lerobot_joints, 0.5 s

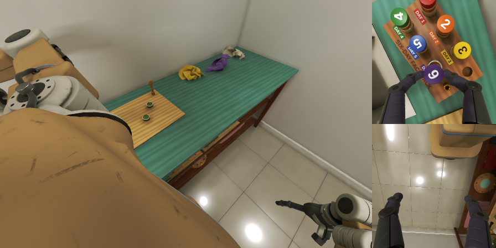R joints 20 -5 -6 83 -14 -103 -69, 407 -199 -23, 0 0 -100, 0 100 0, 126, tips 0 -74 146, 0 74 147. L joints 101 85 92 76 65 3 -4, -218 695 110, -22 8 -97, 37 93 -1, 37, tips 0 26 146, 0 -27 146. Torso joints 534. Base. Head 48 51. Camera 67 60 597, 42 47 -78, 74 -67 0
{"right_j1.pos": 19.8, "right_j2.pos": -5.3, "right_j3.pos": -5.9, "right_j4.pos": 82.8, "right_j5.pos": -13.6, "right_j6.pos": -102.7, "right_j7.pos": -69.5, "right_grip.pos": 100, "right_thumb_x.pos": 0.0, "right_thumb_y.pos": -74.4, "right_thumb_z.pos": 146.1, "right_index_x.pos": 0.0, "right_index_y.pos": 73.6, "right_index_z.pos": 146.7, "left_j1.pos": 101.0, "left_j2.pos": 84.6, "left_j3.pos": 91.8, "left_j4.pos": 76.5, "left_j5.pos": 64.8, "left_j6.pos": 3.1, "left_j7.pos": -3.8, "left_grip.pos": 29, "left_thumb_x.pos": 0.0, "left_thumb_y.pos": 26.1, "left_thumb_z.pos": 146.2, "left_index_x.pos": 0.0, "left_index_y.pos": -27.5, "left_index_z.pos": 146.3, "t1.pos": 533.7, "forward.pos": 0.0, "left.pos": 0.0, "turn_left.pos": 0.0, "pan.pos": 48.0, "tilt.pos": 51.0}

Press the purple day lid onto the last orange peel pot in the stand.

{"right_j1.pos": 19.7, "right_j2.pos": -5.3, "right_j3.pos": -6.0, "right_j4.pos": 82.9, "right_j5.pos": -13.6, "right_j6.pos": -102.7, "right_j7.pos": -69.4, "right_grip.pos": 100, "right_thumb_x.pos": 0.0, "right_thumb_y.pos": -74.4, "right_thumb_z.pos": 146.1, "right_index_x.pos": 0.0, "right_index_y.pos": 73.6, "right_index_z.pos": 146.8, "left_j1.pos": 102.3, "left_j2.pos": 86.3, "left_j3.pos": 93.7, "left_j4.pos": 74.8, "left_j5.pos": 61.6, "left_j6.pos": 3.2, "left_j7.pos": -4.9, "left_grip.pos": 18, "left_thumb_x.pos": 0.0, "left_thumb_y.pos": 18.1, "left_thumb_z.pos": 144.2, "left_index_x.pos": 0.0, "left_index_y.pos": -14.5, "left_index_z.pos": 143.3, "t1.pos": 533.7, "forward.pos": 0.0, "left.pos": 0.1, "turn_left.pos": 0.0, "pan.pos": 47.9, "tilt.pos": 51.0}
